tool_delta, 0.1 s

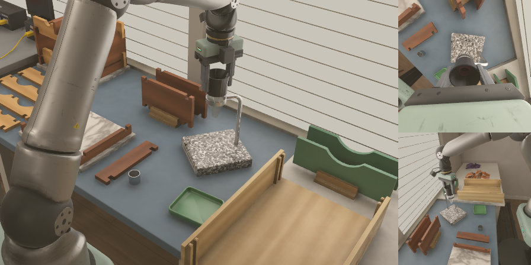R 66 587 1040, 0 100 0, 87 0 49, 58. Camera 1583, 2 58 81, 100 -4 0

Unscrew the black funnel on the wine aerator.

R500500500500500446490
